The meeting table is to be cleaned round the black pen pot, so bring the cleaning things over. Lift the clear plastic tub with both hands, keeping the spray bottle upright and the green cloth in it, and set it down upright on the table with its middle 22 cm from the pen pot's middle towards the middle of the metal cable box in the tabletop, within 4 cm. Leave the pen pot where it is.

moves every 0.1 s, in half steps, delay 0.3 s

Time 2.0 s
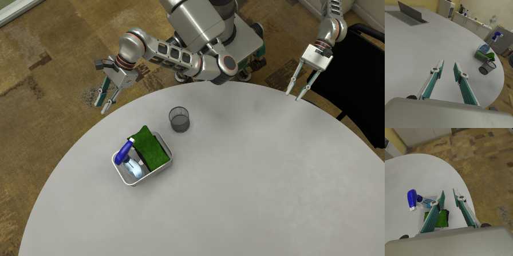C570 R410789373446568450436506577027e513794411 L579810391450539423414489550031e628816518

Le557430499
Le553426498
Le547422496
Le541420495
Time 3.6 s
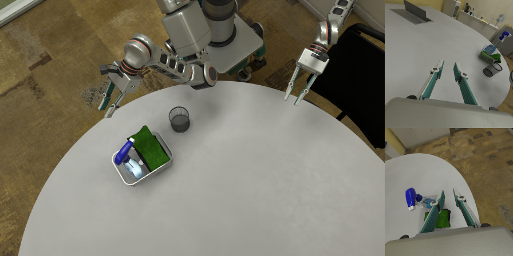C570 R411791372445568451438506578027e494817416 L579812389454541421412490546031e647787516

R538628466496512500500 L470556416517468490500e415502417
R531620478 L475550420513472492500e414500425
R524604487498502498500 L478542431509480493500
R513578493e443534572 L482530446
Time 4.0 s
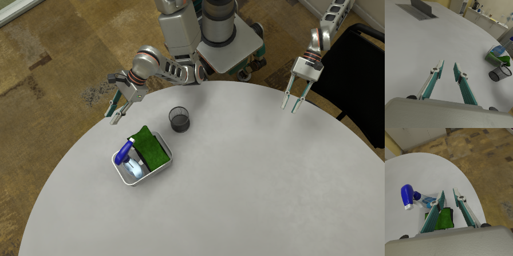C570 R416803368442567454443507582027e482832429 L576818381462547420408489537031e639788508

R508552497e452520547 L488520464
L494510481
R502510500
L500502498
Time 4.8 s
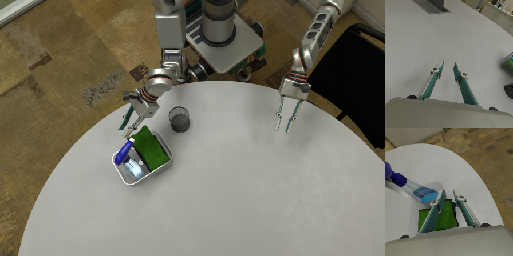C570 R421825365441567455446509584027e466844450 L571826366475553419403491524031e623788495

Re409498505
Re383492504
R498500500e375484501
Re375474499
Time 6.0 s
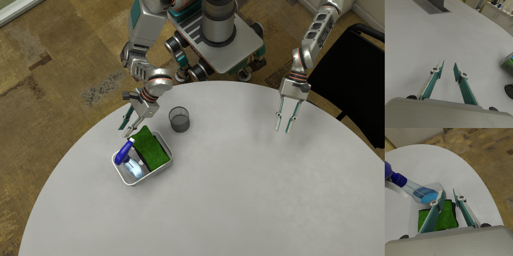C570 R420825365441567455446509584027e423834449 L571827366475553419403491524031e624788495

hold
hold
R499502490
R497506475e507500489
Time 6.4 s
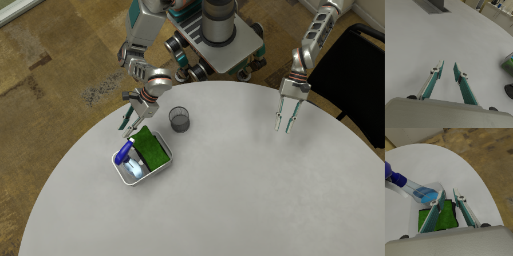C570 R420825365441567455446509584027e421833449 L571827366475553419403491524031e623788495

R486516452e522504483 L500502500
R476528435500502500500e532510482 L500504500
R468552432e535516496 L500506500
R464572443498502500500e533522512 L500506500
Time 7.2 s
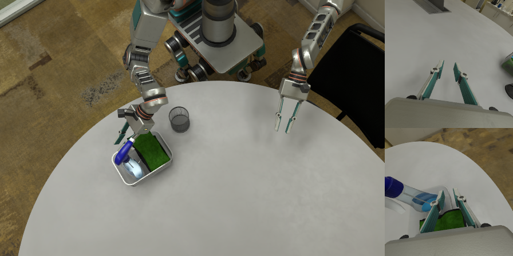C570 R415834352440567457447508585027e426834446 L571827366475553419403491524031e623789495

R498526500
hold
hold
R500500500500500500473
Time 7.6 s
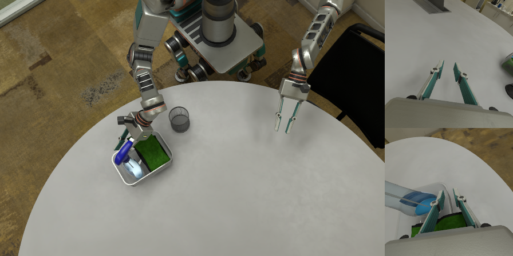C570 R413844350440567456447509585027e430838451 L571828366475553419403491524031e623789495

hold
R500500500
hold
hold
hold
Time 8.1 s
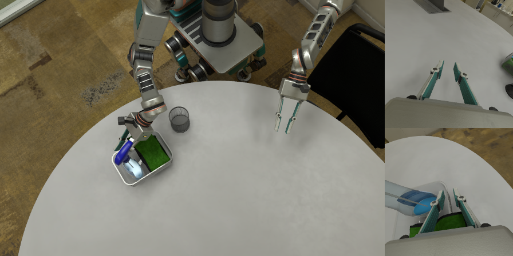C570 R413845350441567456447509584027e430838452 L571828366475553419403491524031e623789495

hold
hold
R505500495500498500500
R513500490500496500500
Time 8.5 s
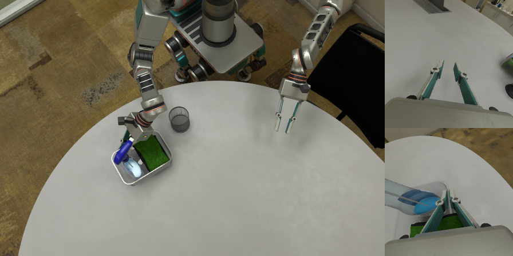C570 R413845350441567456447509584004e430838452 L571828366475553419403491524031e623789495

R531500478500492500500
R550500468500488500500
R567500460500484500500e521498474
R580500455500480500500e523498473
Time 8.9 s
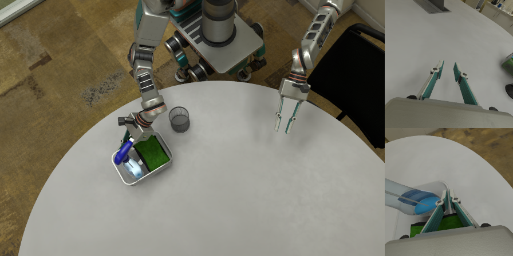C570 R413845349441567455446509584004e430838451 L571828366475553419403491524031e623789495

R588500456500478500500e527498473
R592500459500478500500e531500474
R595500463500478500500e533502476
R597500467500478500500e535502478
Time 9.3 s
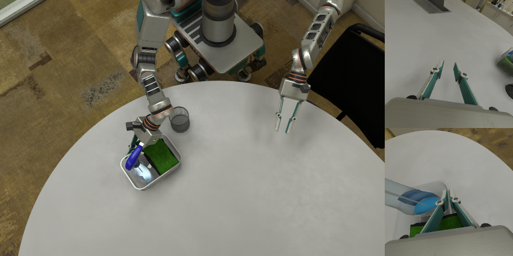C570 R423845343444567451440508579004e434838447 L571828366476553419403492524031e623789495

R598500473500478500500e534502482
R599500478500478500500e536502484
R599500482500478498500e536502486
R599500484500478498500e536502488
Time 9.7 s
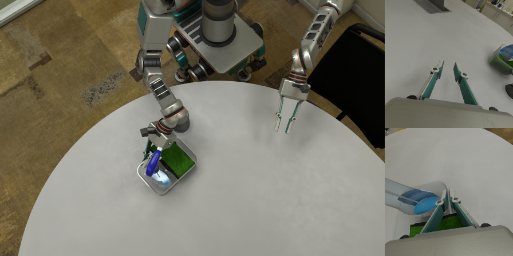C570 R439845336451567444430508571004e440838442 L571828366476553419403491524031e623789495

R600500490500480498500e538502488
R599500494500480500500e537502490
R601500498500480500500e539502493
R601500500500480500500e539502495
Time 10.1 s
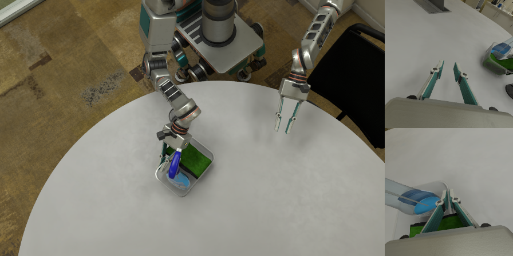C570 R456845333459567438422508562004e446838439 L571828366476553419403492524031e623789495

R600500504500482500500e539502495
R600500506500482500500
R600500510500482500500
R599500512500482498500
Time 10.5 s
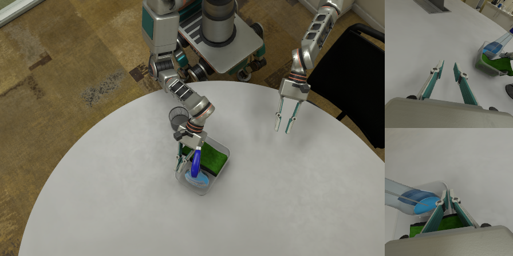C570 R473845332466567434415508552004e453839438 L571828366476553419403492524031e623789495

R599500516500482498500
R599500518500482500500
R598500520500482500500e538500501
R598500522500484500500e538498499
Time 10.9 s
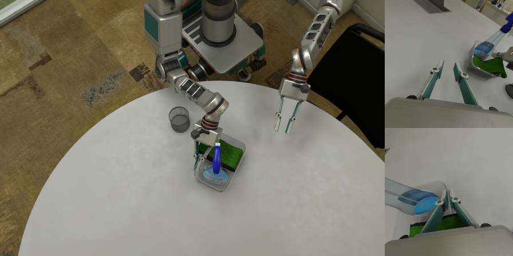C570 R491845334473567431410508543004e460839437 L571828366476553419403491524031e623789495

R596500524500484500500
R594500525500484500500
R588500525500486500500
R574500523500488500500
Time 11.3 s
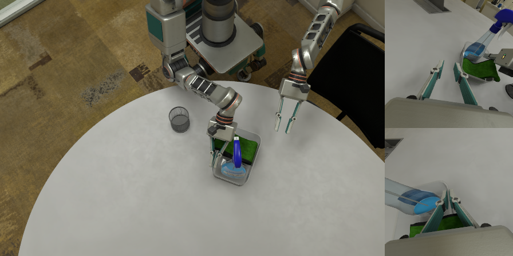C570 R508845337480567428406509534004e468839438 L571828366476553419403491524031e623789495

R556500517500490500500
R537500512
R519500506
hold
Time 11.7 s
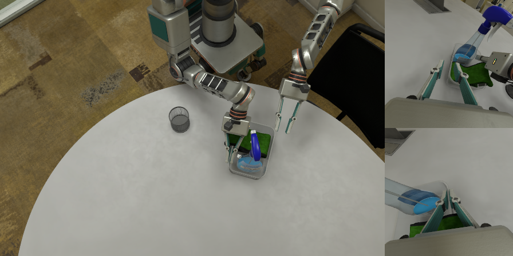C570 R523845341486567427404509527004e475839439 L571828366476553419403491524031e623789495

R502500500
hold
hold
L497504492
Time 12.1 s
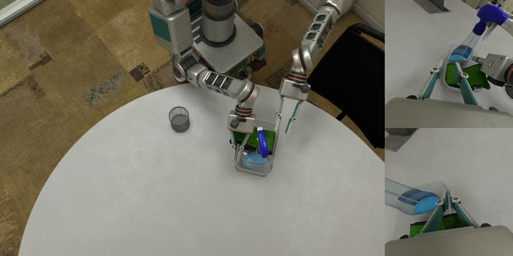C570 R527845343488567426403509524004e478839440 L571828366475553419403491524031e623789495

L492512481
L488532464
L483552454
L485572454
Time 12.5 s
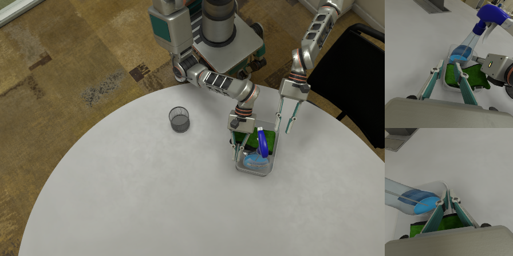C570 R528845343488567426403509524004e478839439 L571828366475553419403491524031e623789495

L488578464e430518476
L492568479e450512484
L497548490e469504490
L500528496e485502494
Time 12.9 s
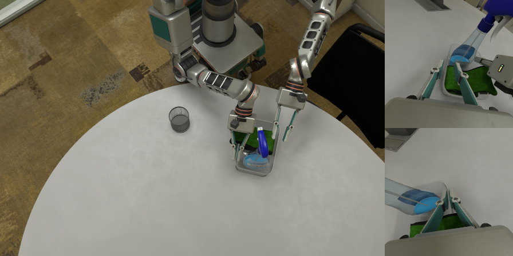C570 R528845343488567426403509524004e478839440 L569835359475553419403491524031e613791490

hold
hold
L500500500500500500469
hold
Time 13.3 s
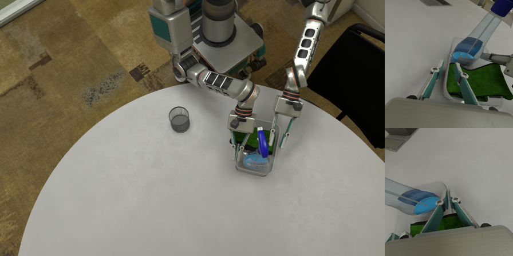C570 R528845343488567426403509524004e478839440 L568845356475553419403491524031e607792488

hold
hold
hold
hold
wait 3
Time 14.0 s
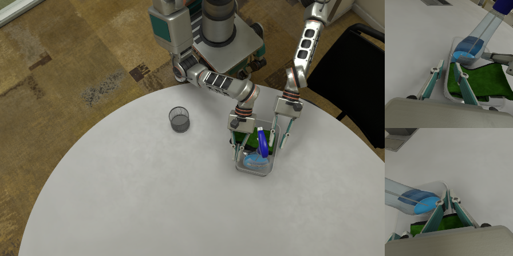C570 R528845343488567426403509524004e478839439 L568845356475553419403491524031e606792488

hold
hold
hold
R500492500 L500492500
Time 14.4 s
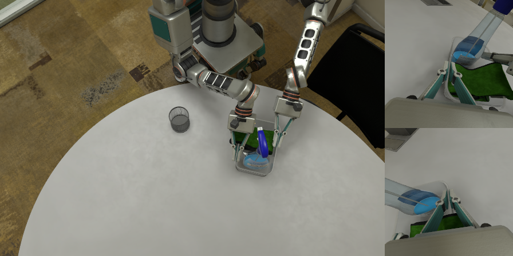C570 R527845343488567426403509524004e478839439 L568845356475553419403492524003e607792488

R500480500 L500482500
R500460500e504490480 L500460500
R500442502e509484473 L500442500
R500430502 L500428500
R500428500 L500428500
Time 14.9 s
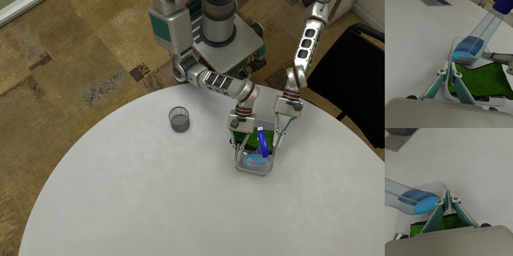C570 R527844342488567427403508524004e478839439 L568844356475553419403491524003e607792488

R502442500 L500442500
R502460500 L500460500
R500480500500500500500 L500480500
R500490500
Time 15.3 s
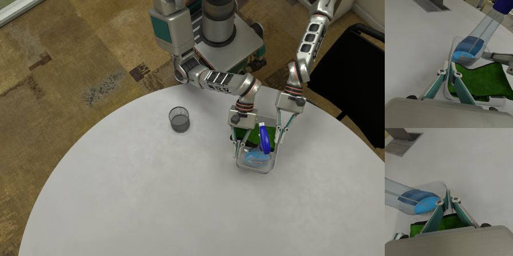C570 R527832343488567426403509524004e480836435 L568832356475553419403492524003e611787488

hold
hold
hold
R494498503 L494498503
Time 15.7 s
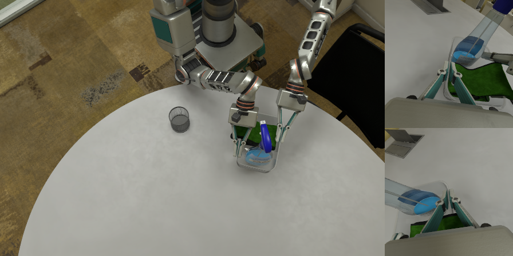C570 R528829343488567427403508523004e482835433 L568829356475553419403491524003e613784488

R485498508 L485498506
R470500515 L470498513
R457500521500502498500e464512512 L457500519
R440502529e450518516 L441502525500502500500
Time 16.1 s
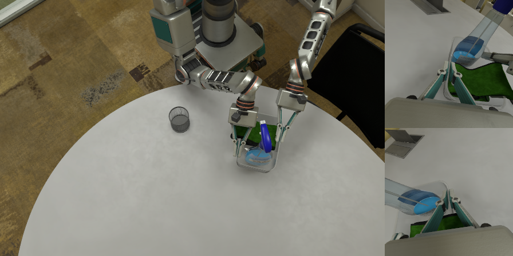C570 R527829343488567427403508523004e481835433 L568829356475553419403491524003e613784488

R425504537500504500500e439522525 L426504531
R412514542e427526536 L413514536500504502500
R410524544500504500500e422526545 L411524538
R421544537500504500500 L422544533
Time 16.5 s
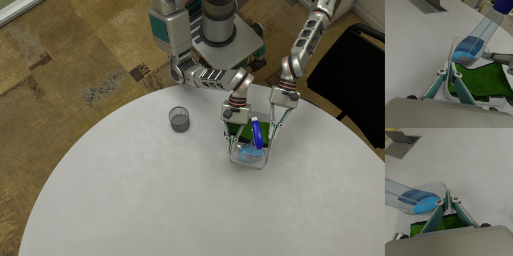C570 R519829346488567427403509524004e476837435 L560829360475553419403492524003e613785488

R440560529 L438560527
R464568518 L462568516
R480562512 L479562510
R491546505 L491546505
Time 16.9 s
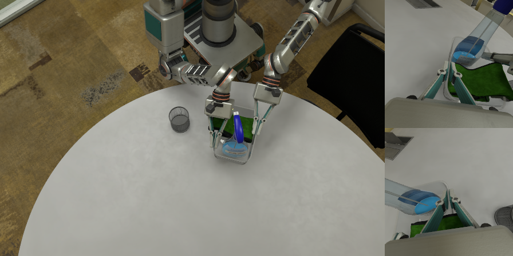C570 R506833353487567427404509526004e463841442 L547833365474553419404492526003e609790489

R498532504 L498532502500500500520
hold
L500508500
hold
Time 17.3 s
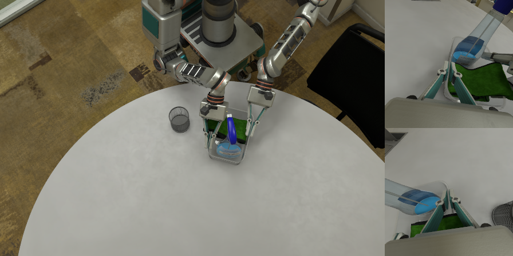C570 R501844355486567427404509526004e457844450 L542844367473553420404491526003e605797490

L500500500
L502490502
L502478504
L505456511
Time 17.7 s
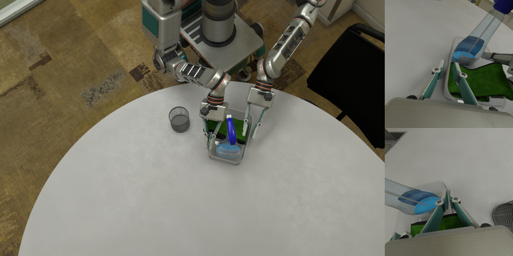C570 R501845355486567427404509527004e456845451 L542845367473553420404491526026e604798490

R500502498 L508438519e540466499
R499502492 L512418532
R496500481500498500500 L517408544500500500514
R490500463500494500500 L521414561
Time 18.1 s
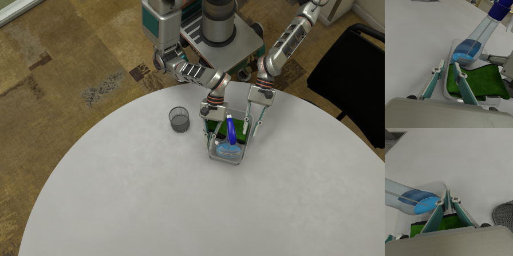C570 R501845355486567427404509526004e456845451 L542842368473553420404491526026e606797490

R483500444500490500500 L525424574502502500540
R473502422500486500500e472484462 L527444580502502500533
R465502407500484500500e469480458 L527460578500500500520
R450502399500482500500e463478457 L521480563
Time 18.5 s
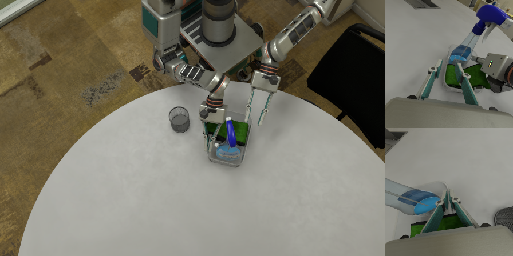C570 R500845351488567427403509524004e456844450 L545826377473553419404491526046e616790492

R437502400500482500500e462478463 L513490542
R424502410500484500500e455478472 L508498521
R417502424500486500500e454480478
R418502442500490500500e455482487
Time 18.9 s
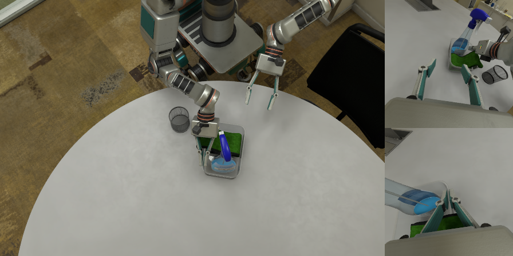C570 R494845336494567426402509515004e451841443 L549819389473553419404491526076e628788498

R426500459500492500500e461486493
R445500473e470490498 L500500500
R462500483500498500500
R481502492
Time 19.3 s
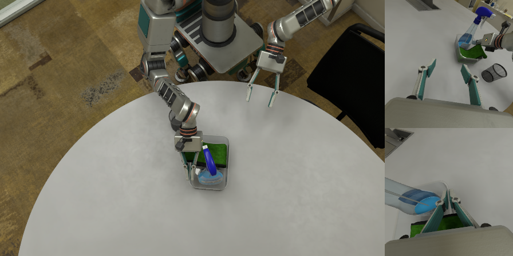C570 R481845323501567426401509507004e444837439 L550819391473553419404491526076e630788499

hold
hold
hold
hold
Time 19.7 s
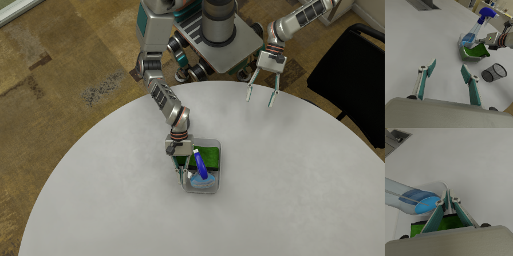C570 R475845320502567426401509505004e440836438 L550819391473553419404491526076e630788499

hold
R498502500500500500516
hold
hold
